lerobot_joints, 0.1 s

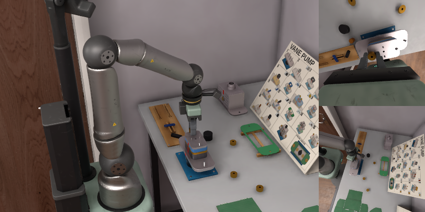R joints 6 -7 23 132 3 55 -155, 335 101 992, 0 0 -100, -17 -99 0, 24. Torso joints 461. Base. Camera -107 -1229 1993, 20 82 -54, 96 -27 -5
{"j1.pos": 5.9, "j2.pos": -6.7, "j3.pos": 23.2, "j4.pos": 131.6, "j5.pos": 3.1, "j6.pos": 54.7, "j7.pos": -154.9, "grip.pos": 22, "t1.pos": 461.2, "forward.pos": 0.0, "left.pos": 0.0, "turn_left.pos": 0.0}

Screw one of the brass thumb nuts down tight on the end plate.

{"j1.pos": 7.6, "j2.pos": -6.8, "j3.pos": 24.8, "j4.pos": 131.6, "j5.pos": 3.4, "j6.pos": 54.8, "j7.pos": -130.3, "grip.pos": 0, "t1.pos": 461.2, "forward.pos": 0.1, "left.pos": 0.1, "turn_left.pos": 0.0}
